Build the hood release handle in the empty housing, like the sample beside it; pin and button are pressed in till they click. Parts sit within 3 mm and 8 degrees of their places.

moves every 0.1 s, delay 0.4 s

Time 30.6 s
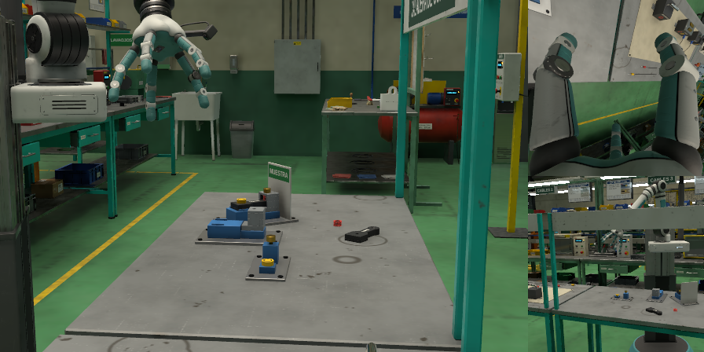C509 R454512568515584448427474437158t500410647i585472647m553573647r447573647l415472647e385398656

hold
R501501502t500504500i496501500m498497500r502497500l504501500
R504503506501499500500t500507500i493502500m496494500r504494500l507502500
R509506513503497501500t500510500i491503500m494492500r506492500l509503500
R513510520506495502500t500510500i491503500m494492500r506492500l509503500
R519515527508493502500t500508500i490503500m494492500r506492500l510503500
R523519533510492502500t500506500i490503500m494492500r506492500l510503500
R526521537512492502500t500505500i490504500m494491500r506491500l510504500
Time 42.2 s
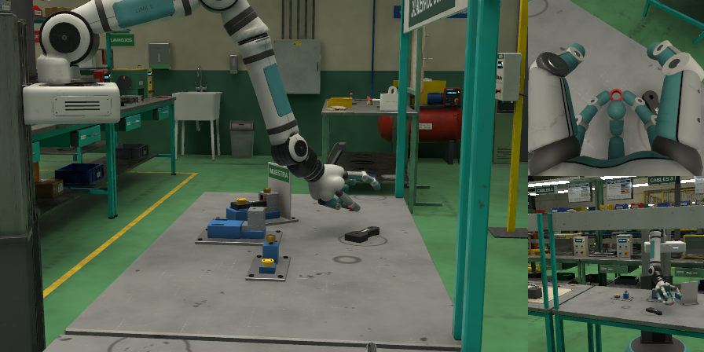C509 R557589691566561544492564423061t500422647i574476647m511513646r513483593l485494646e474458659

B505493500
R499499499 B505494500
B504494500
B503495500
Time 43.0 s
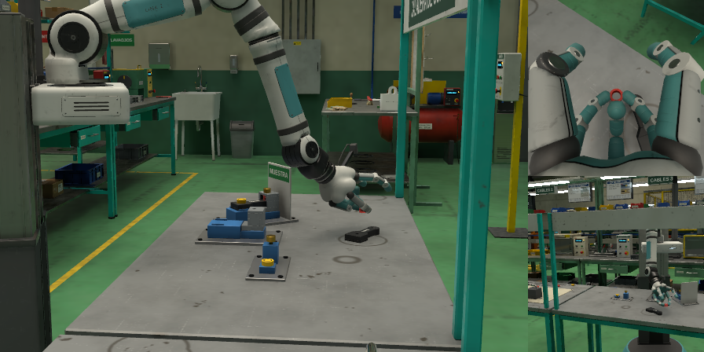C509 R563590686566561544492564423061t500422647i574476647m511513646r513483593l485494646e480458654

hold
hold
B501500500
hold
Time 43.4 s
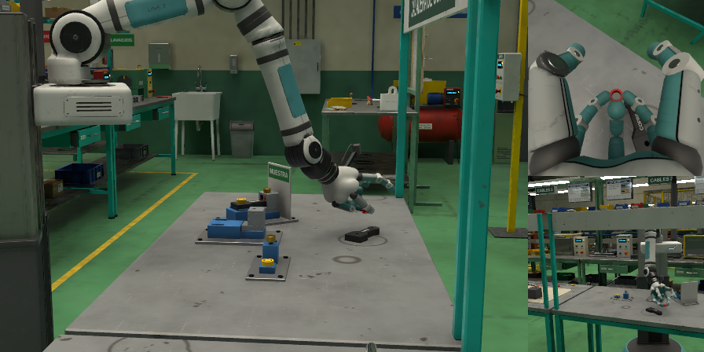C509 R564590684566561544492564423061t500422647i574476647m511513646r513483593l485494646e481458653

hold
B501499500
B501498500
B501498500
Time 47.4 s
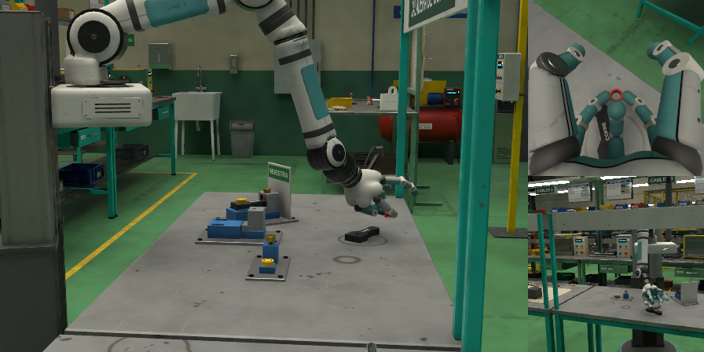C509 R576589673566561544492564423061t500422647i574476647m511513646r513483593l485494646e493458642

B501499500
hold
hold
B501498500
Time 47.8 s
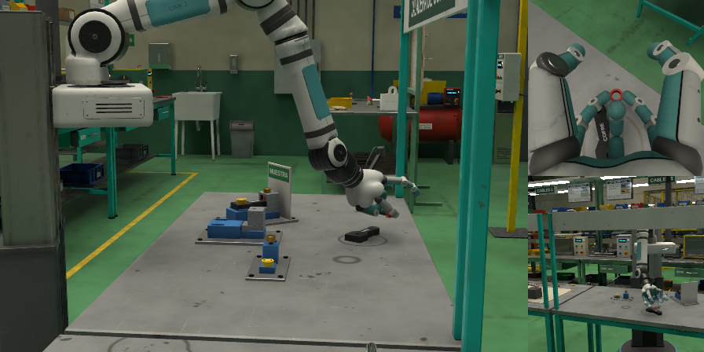C509 R577590673566561544492564423061t500422647i574476647m511513646r513483593l485494646e494458642

B506491500
B512484500
B512483500
B507491500
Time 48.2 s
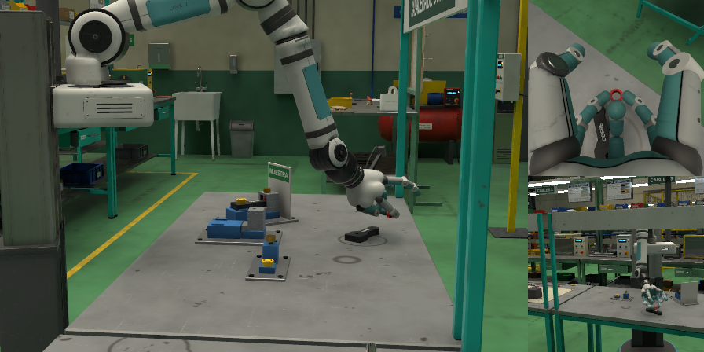C509 R577589673566561544492564423061t500422647i574476647m511513646r513483593l485494646e494458641

hold
hold
hold
hold
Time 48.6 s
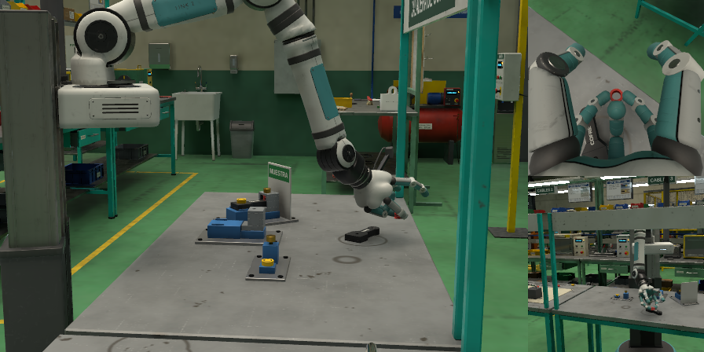C509 R584590667565561544492564424061t500422647i574476647m511513646r513483593l485494646e500458636

hold
hold
hold
hold
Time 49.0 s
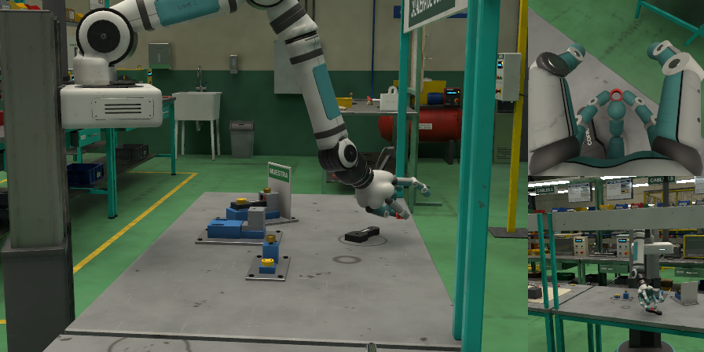C509 R582589668566561544492564423061t500422647i574476647m511513646r513483593l485494646e499458637

R495499500
R490499501
R483499502
R475499503
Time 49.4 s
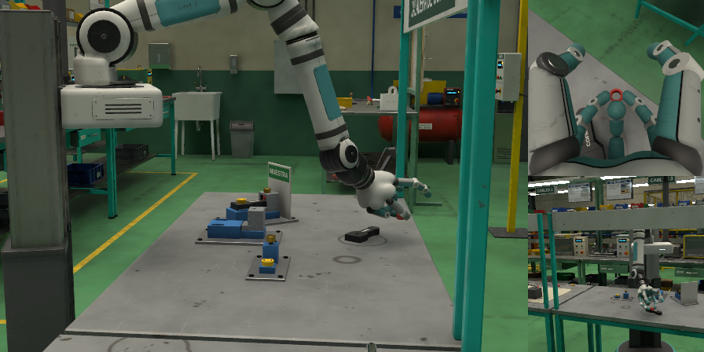C509 R583589668566561544492564423061t500422647i574476647m511513646r513483593l485494646e499458637

R468499504
R465499505
R469500505
R475502504
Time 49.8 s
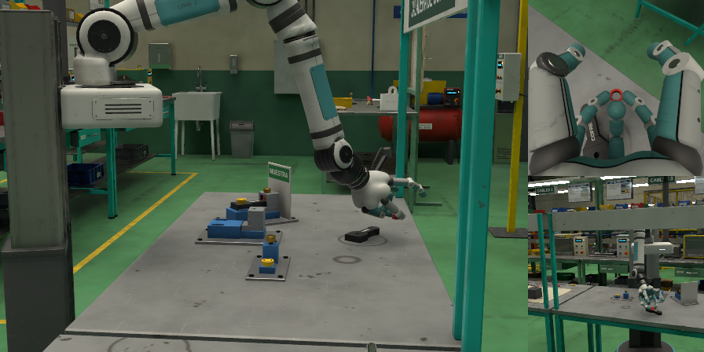C509 R577590669566561544492564423061t500422647i574476647m511513646r513483593l485494646e499456638

R485505505
R495508506
R501508504
R503505502
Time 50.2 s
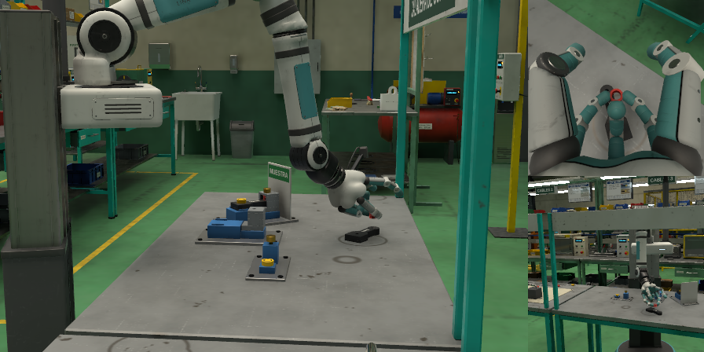C509 R562590671566561544492564423061t500422647i574476647m511513646r513483593l485494646e497453640

hold
hold
hold
hold
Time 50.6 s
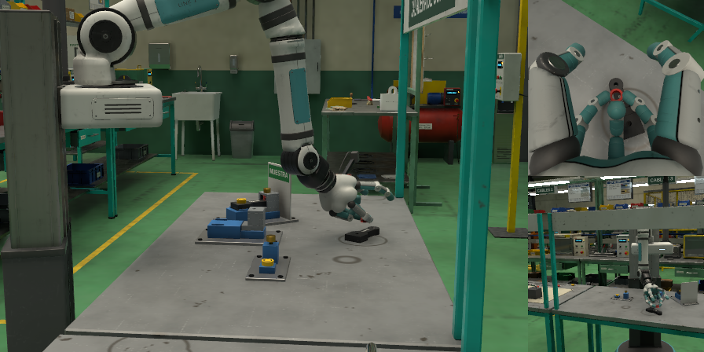C509 R562593673566561544492564423061t500422647i574476647m511513646r513483593l485494646e498456642

hold
R503500502
R507502505500500501500
R511504508
R513505509500500502500
R508506506
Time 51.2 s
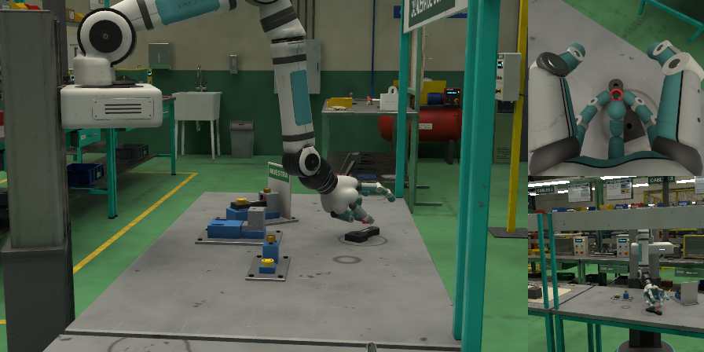C509 R562593673566561544492564423061t500422647i574476647m511513646r513483593l485494646e498456642

R503506502
R500503499
hold
hold
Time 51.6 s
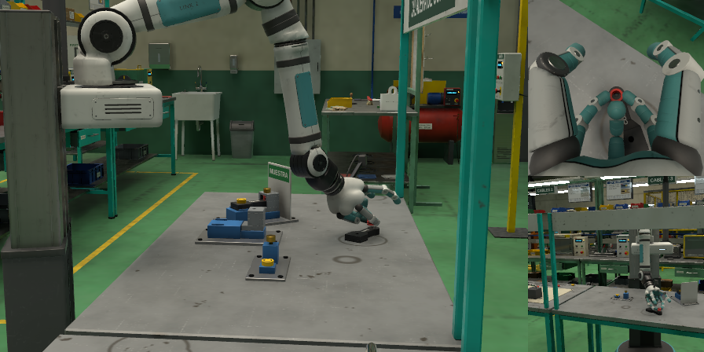C509 R567596677564563544490563423061t500422647i574476647m511513646r513483593l485494646e499459645

hold
Rm505507500l491497500
hold
Rm506507499l491497499
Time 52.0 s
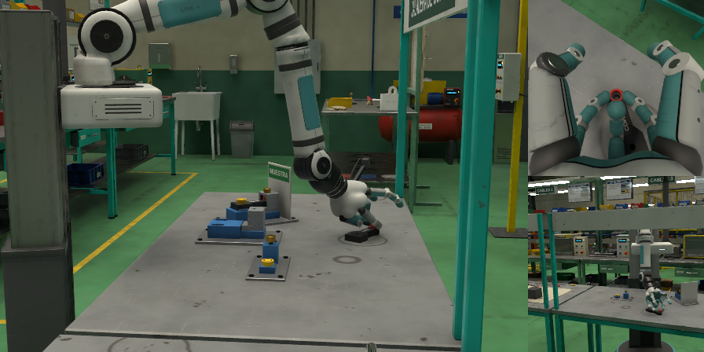C509 R568597677564563544490563423061t500422647i574476647m511513646r513483593l485494646e499460645

Rm504506500l492497500
Rm501503501l496499501
Rm499501501l499500501
Rl501501501
hold
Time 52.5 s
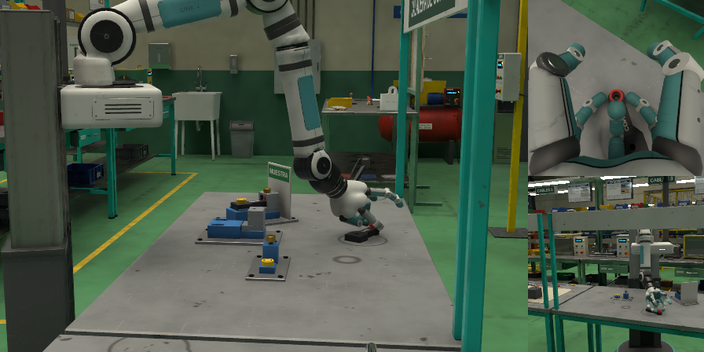C509 R568597677564563544490563423067t500422647i574476647m517520645r513483593l475491645e499460645

hold
R499495499
R499488499
R500478499
R500469499
R499461499501498502500
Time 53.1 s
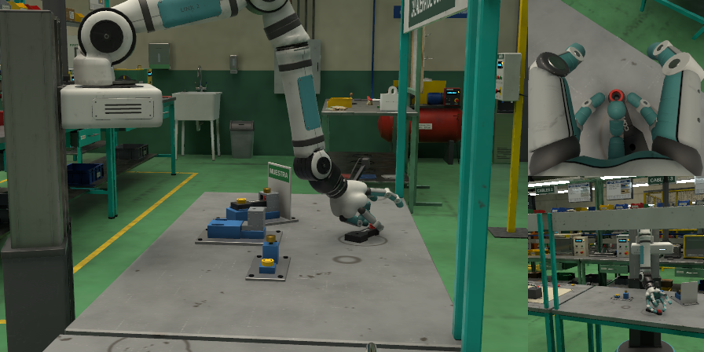C509 R568597677564563544490563423067t500422647i574476647m516521646r513483593l474491647e499459645

R499457499501496505500
R500462499500495507500
R500470499498494508500
R500473499497494509500
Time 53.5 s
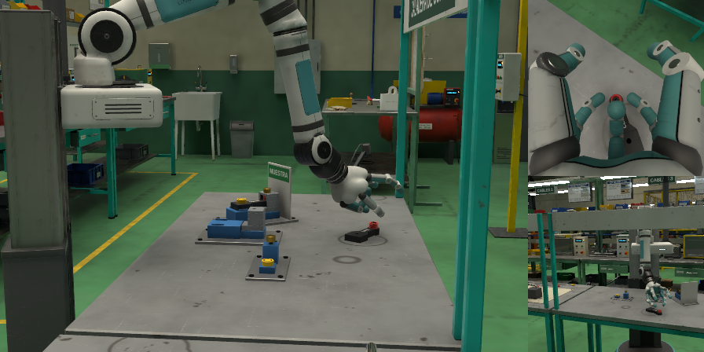C509 R568582678562564546491564423067t500422647i574476647m516521646r513483593l474492647e495448643

R500474499496494509500
R499477498492495506500
R498480498490497503500
R498481499489497502500
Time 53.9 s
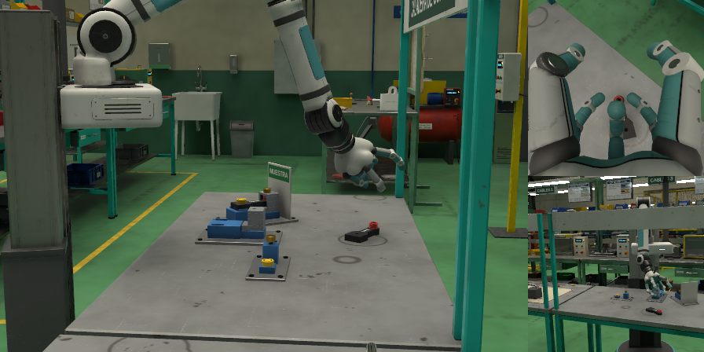C509 R567570678551571548490561421067t500422647i574476647m516521646r513483593l474492647e488435640

R498481499489497503500
R498481498489498501500
R498483498490499498500
R496485498490499497500
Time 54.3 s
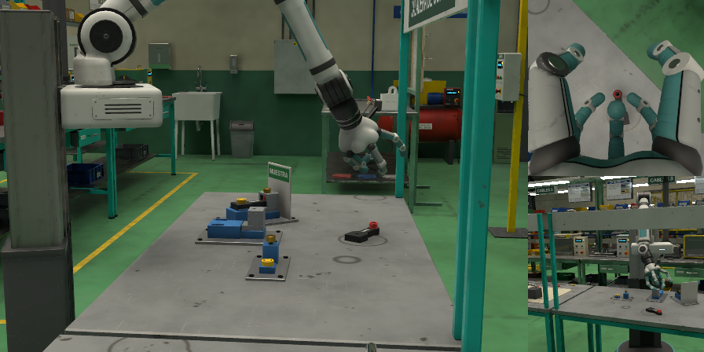C509 R567561677544581540491548413067t500422647i574476647m516521646r513483593l475492647e481427641

R496486497490499497500
R495487496491499495500
R494489493491500494500
R493492492493500495500
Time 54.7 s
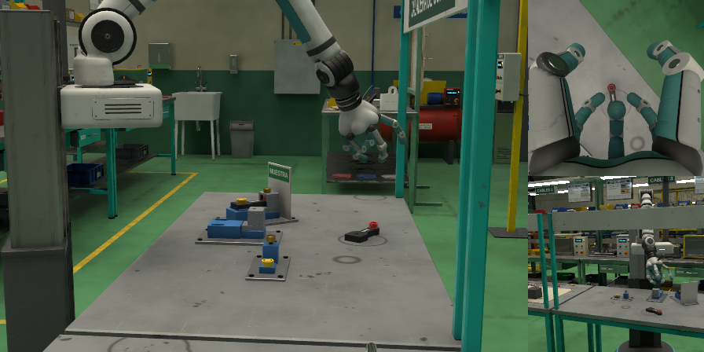C509 R566554676544585528493534406067t500422647i574476647m516521646r513483593l475492647e475422644

R494498492495500496500
R495504494496500497500
R496506496498499498500
R495507496499499498500
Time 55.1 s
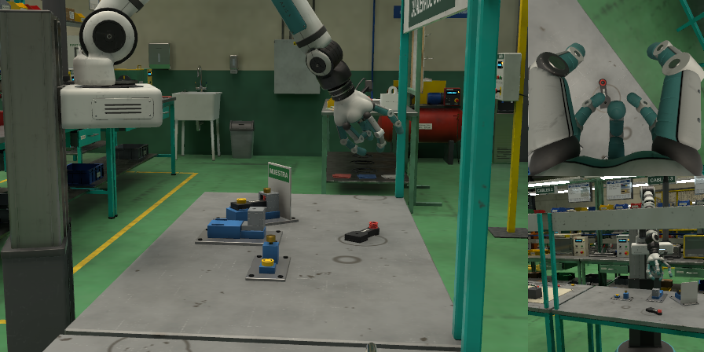C509 R564549673551584517497521402067t500422647i574476647m516521646r513483593l475492647e470418645

R495506495499499497500
R497507494500499496500
R498510495502498496500
R497512496504497497500
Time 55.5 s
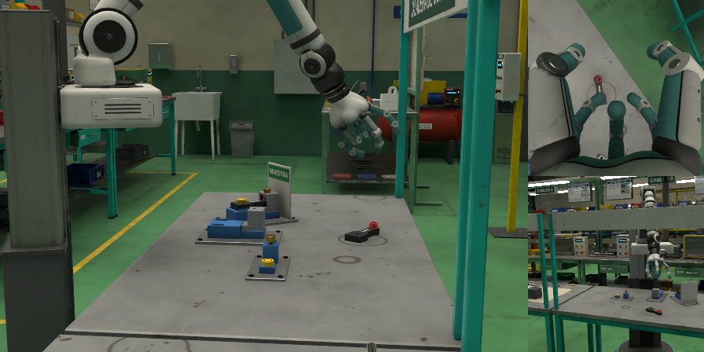C509 R563552672554583513498517401067t500422647i574476647m516521646r513483593l475492647e470418646

R497513497504497498500
R498512497504498498500
R498511498503498498500
R497512498503498498500
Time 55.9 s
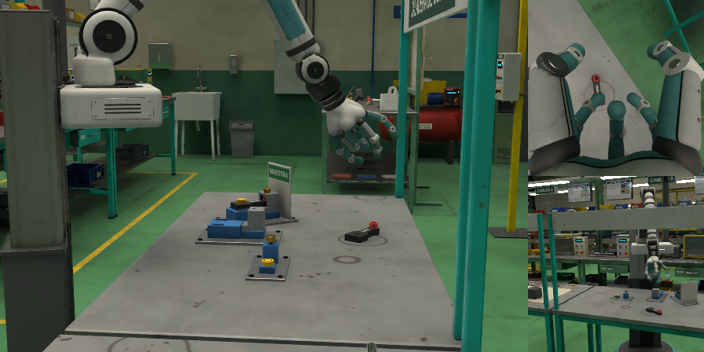C509 R562556670557580517502520402067t500422647i574476647m516521646r513483593l475492647e473420645

R498514497507498500500
R499518496510497502500
R499520496512496503500
R499521497512496503500
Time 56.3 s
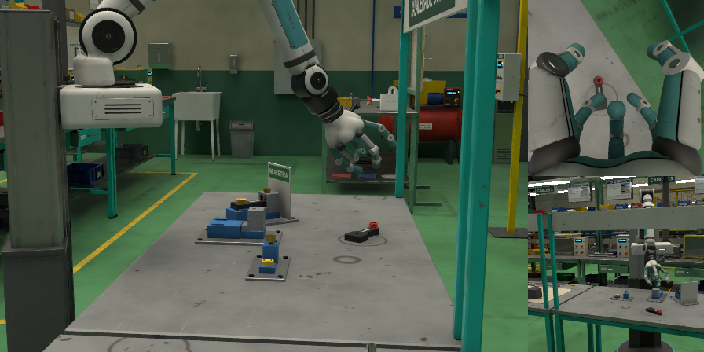C509 R562561670559578522505524403067t500422647i574476647m516521646r513483593l475492647e477423645

R499524497513495505500
R499530497515494508500
R499534497512495508500
R498535498506497505500
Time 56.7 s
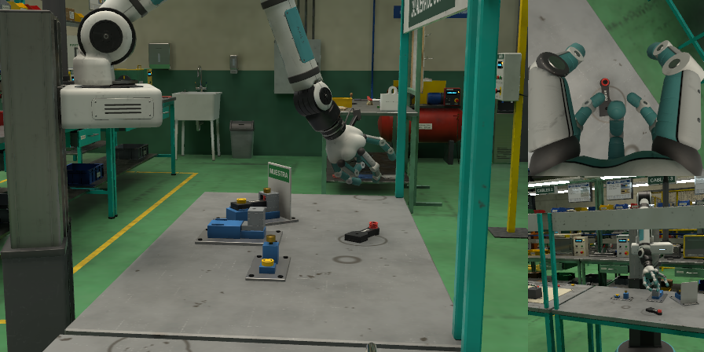C509 R562570670554575537508540409067t500422647i574476647m516521646r513483593l475492647e484431640

R498531500502499502500
R499526500
R499518499
R499511499
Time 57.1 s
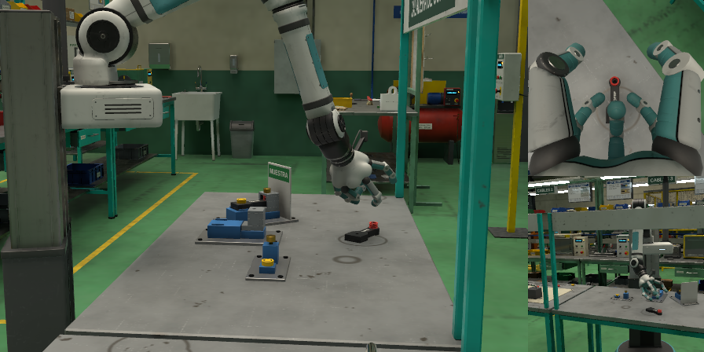C509 R561587669543573553509555417067t500422647i574476647m516521646r513483593l475492647e494445634

hold
hold
R499500499
R499500499
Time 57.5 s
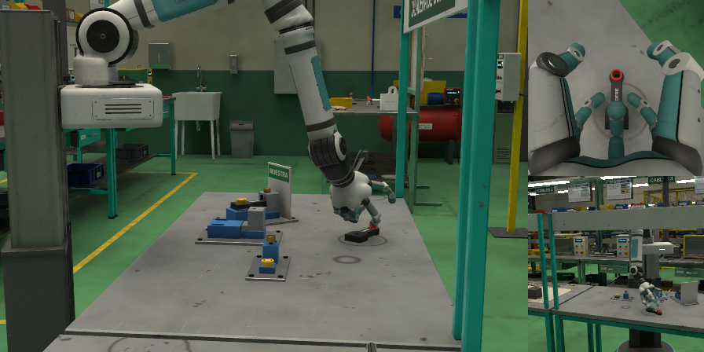C509 R561594669543573553509555417067t500422647i574476647m516521646r513483593l475492647e498453634

hold
hold
R499502500
R499505500
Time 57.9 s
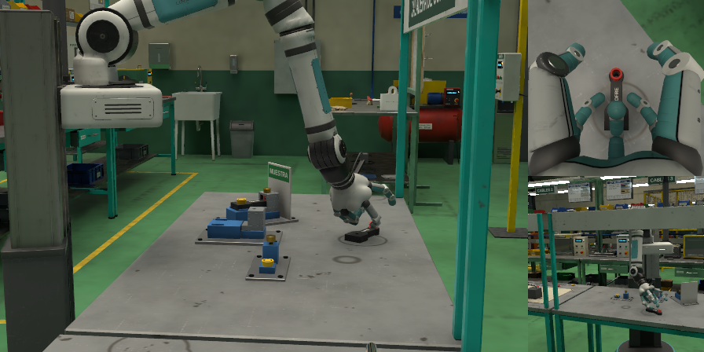C509 R561594669543573553509555417067t500422647i574476647m516521646r513483593l475492647e498453634

R499509499
R499511499
R499510499
R499506499
hold
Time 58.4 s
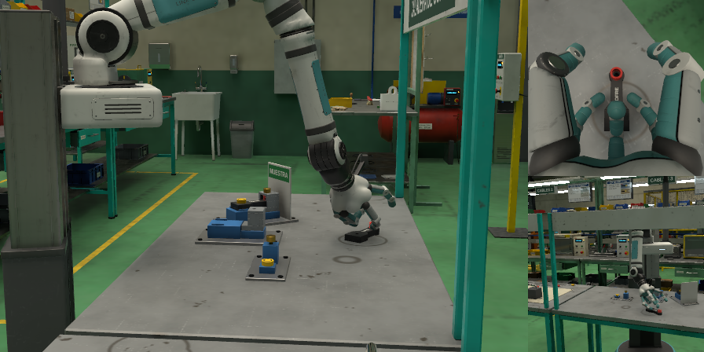C509 R561596670543573553509555417067t500422647i574476647m516521646r513483593l475492647e499455634

R499500500
hold
hold
Rm494493501l509503501
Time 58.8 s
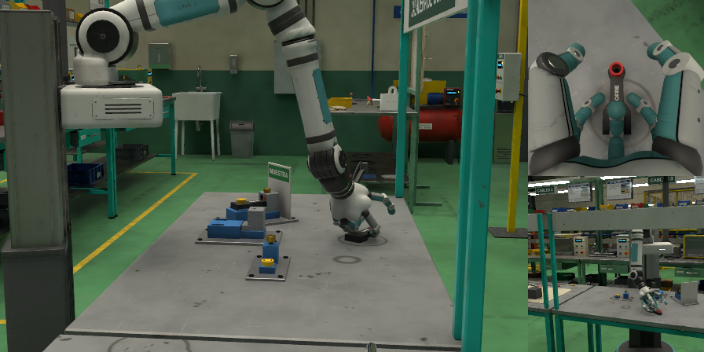C509 R561600669543573553509555417067t500422647i574476647m516521646r513483593l475492647e500458634

hold
Rm495493500l509503500
Rl505502499
Rm498497499l503501498
Rm496495498l505502497
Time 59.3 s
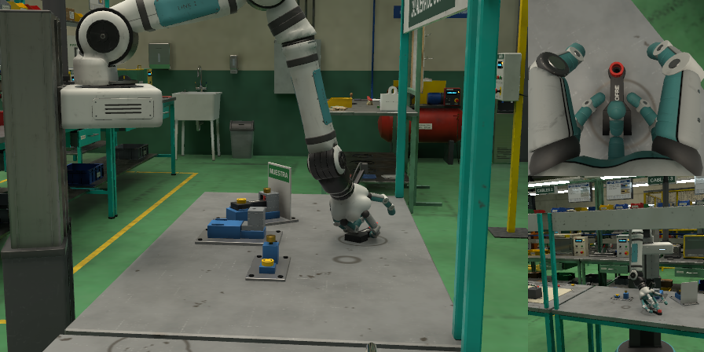C509 R561600670543573553509555417065t500422647i574476647m514519647r513483593l478493648e500458634

Rm495493497l506503496
Rm494492495l507504496
Rm492491494l508504495
Rm491492493l509505495
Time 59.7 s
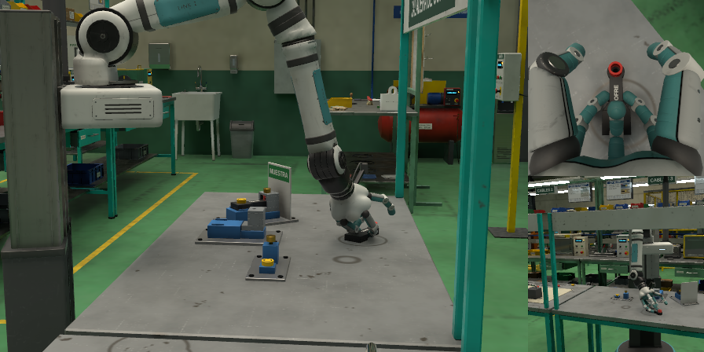C509 R561600670543573553509555417062t500422647i574476647m511515648r513483593l483494648e500458634

Rm490492493l510506495
hold
R500498499
R500494499
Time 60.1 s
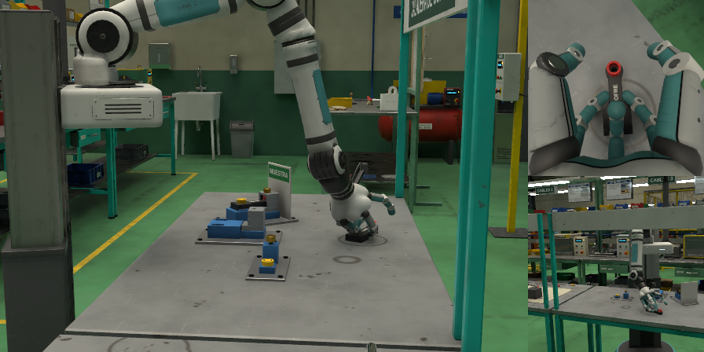C509 R561600670543573553509555417061t500422647i574476647m511513647r513483593l483494647e500458634

R498488499
R493479498
R487471496
R478466494
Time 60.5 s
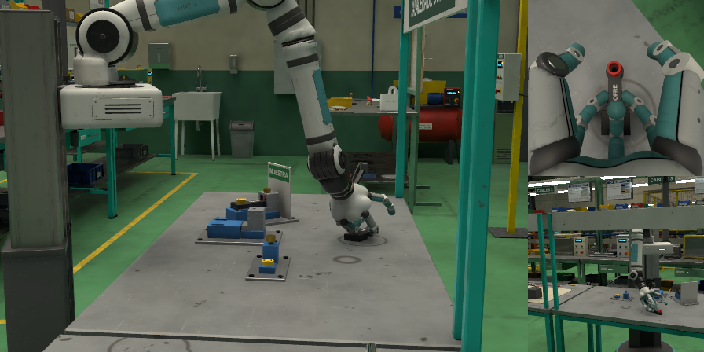C509 R561600669543573553509555417060t500422647i574476647m510513646r513483593l483494647e500458634

R470464492
R468464491
R470468492
R475474494
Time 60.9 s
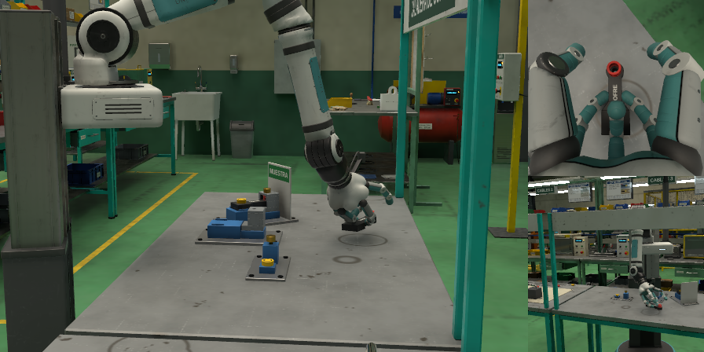C509 R556588668543573553509555417060t500422647i574476647m510513646r513483593l483494648e495446633

R481480495
R487486496
R492491498
hold
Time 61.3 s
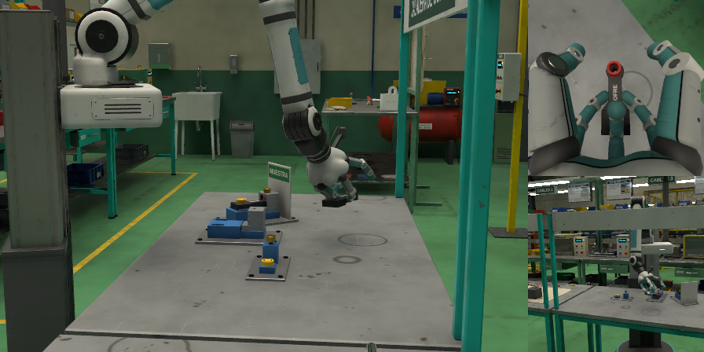C509 R544575665543573553509555417060t500422647i574476647m510512646r513483593l483494648e485431631

R499498499
R499499499
hold
hold
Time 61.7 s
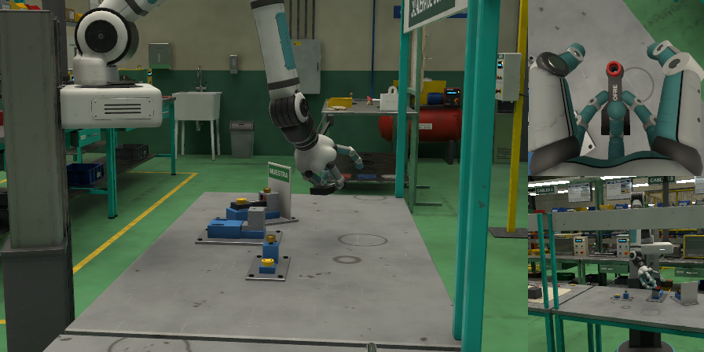C509 R540570664543573553509555417060t500422647i574476647m510512646r513483593l483494648e482427630

hold
B497500500
B487500500
B473501500
B460501500
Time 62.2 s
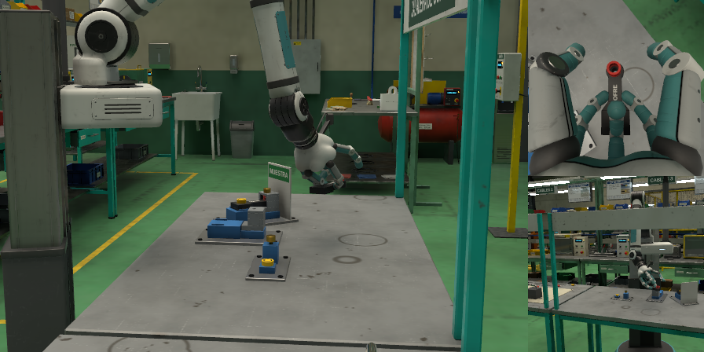C509 R540570664543573553509555417060t500422647i574476647m510512646r513483593l483494648e482427630

B449501500
B443501500
B440501500
B441501500
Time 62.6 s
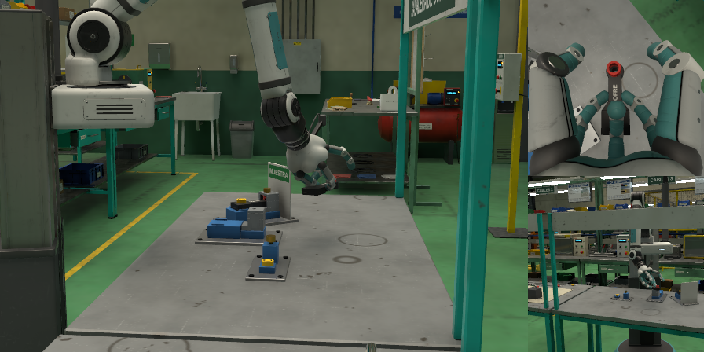C509 R526570661543573553509555417060t500422647i574476647m510512646r513483593l483494648e471427628

B445502500
B453502500
B464501500
B477500500
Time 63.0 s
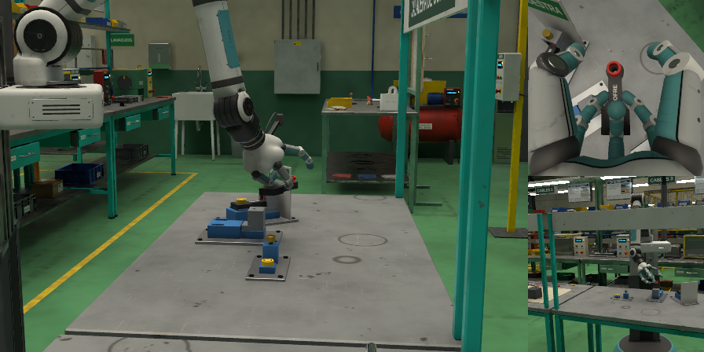C509 R500570656543573553509555417060t500422647i574476647m510512646r513483593l483494648e446427623

B490500500
hold
hold
hold
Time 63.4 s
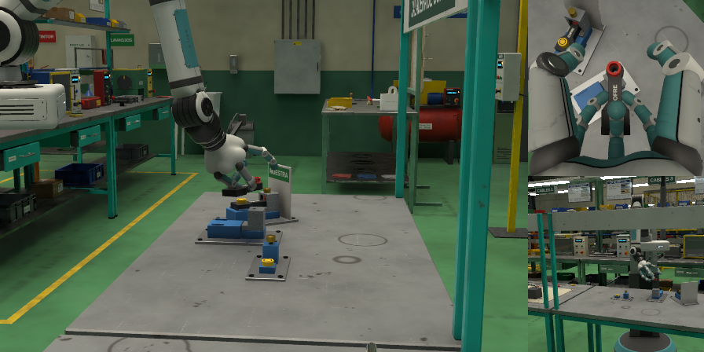C509 R486570653543573553509555417060t500422647i574476647m510512646r513483593l483494648e430427620

hold
hold
R496500501500502500500
R494502504500506500500
